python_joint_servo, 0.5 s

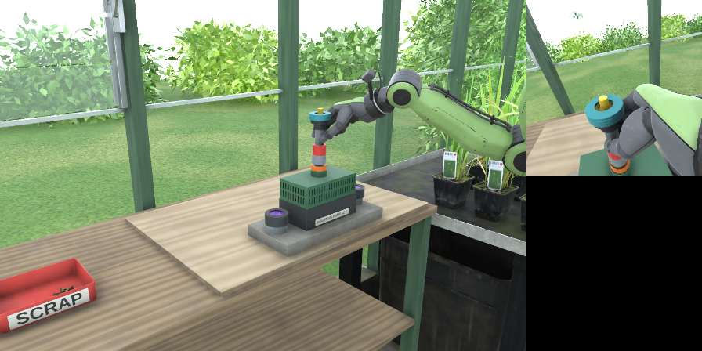R joints -1 21 125 -68 80, 530 -248 248, 60 37 -71, 59 -81 8, 14, tips 14 32 124, 23 61 125, 6 61 125, -10 43 56. Torso joints 840. Base. Camera 224 755 486, 40 -87 -31, -91 -41 -2
arm.servo_j([-0.025, 0.367, 2.183, -1.181, 1.392])
arm.gripper.move(0.014)
arm.move_thumb(0.014, 0.032, 0.124)
arm.move_index(0.023, 0.061, 0.125)
arm.move_middle(0.006, 0.061, 0.125)
arm.move_ring(-0.010, 0.043, 0.056)
torso.move(0.840)
base.move(0.000, 0.000, 0.000)

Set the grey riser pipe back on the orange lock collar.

arm.servo_j([-0.044, 0.354, 2.125, -1.104, 1.375])
arm.gripper.move(0.000)
arm.move_thumb(0.018, 0.064, 0.110)
arm.move_index(0.021, 0.043, 0.119)
arm.move_middle(0.005, 0.045, 0.118)
